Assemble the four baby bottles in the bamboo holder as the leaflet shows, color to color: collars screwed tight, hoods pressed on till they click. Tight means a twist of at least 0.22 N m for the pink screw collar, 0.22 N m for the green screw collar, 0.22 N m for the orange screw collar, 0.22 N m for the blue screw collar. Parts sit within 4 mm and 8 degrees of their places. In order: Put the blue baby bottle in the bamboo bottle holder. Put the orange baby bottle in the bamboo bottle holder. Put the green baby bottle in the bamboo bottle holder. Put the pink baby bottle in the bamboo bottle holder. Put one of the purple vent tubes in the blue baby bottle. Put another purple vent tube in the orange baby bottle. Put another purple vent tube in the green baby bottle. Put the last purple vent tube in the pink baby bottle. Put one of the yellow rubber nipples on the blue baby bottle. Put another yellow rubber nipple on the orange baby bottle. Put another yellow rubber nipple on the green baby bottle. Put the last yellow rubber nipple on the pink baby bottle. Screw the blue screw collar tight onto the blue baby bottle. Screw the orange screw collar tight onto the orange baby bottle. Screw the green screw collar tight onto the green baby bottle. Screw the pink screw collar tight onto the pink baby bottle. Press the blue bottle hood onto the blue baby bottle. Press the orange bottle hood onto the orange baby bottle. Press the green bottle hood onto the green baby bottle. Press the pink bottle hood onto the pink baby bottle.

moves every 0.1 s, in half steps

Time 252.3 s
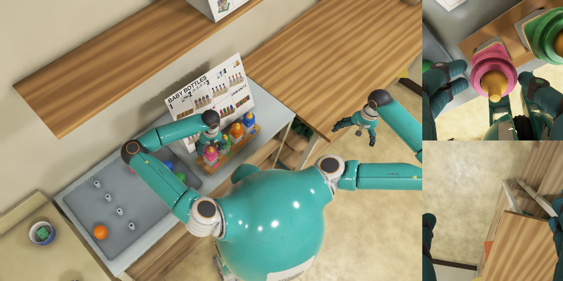C560 R645794425500600500412500548126t500425646i512574647m488574647e683747361 L507830427500600500596500528057t500538645i512464647m488464647e440772393

L500500500498384501500
L500500500498382501500
L500500500498384501500
L502500499498384501500e502486499
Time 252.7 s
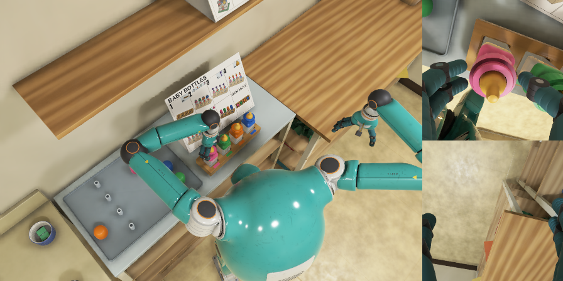C560 R645794425500600500412500548126t500425646i512574647m488574647e683747361 L507830427500600500539500592057t500538645i512464647m488464647e440770392

L502500499498382501500
L502500499498384501500
L500500500498384501500
L500500500498384501500
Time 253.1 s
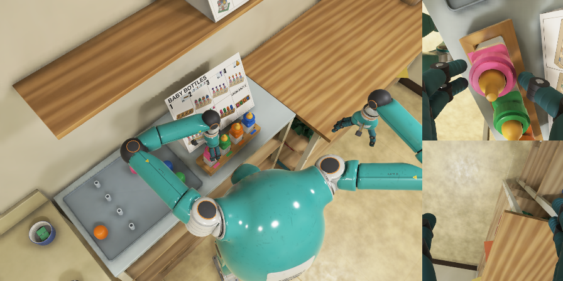C560 R645794425500600500412500548126t500425646i512574647m488574647e683747361 L507830427500600500463500593057t500538645i512464647m488464647e440768392

L500500500498384501500
L501500502498384501500e503484500
L501500502498390501500t500496500i500504500m500504500
L500500500500432500500t500495500i500505500m500505500
